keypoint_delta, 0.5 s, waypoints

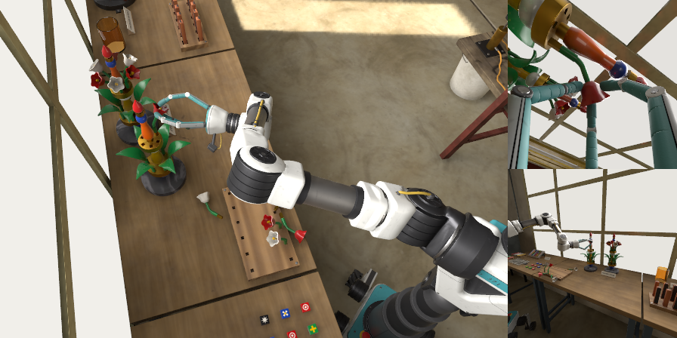R -267 956 733, -98 -2 18, 1 -100 -8, 27, tips 0 -22 199, 17 8 199, -17 8 199. Base. Camera 1289, 1 87 49, 100 -1 0

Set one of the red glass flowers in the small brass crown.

R500508500501484498501513500t500515496i487488494m510490496 B500500500
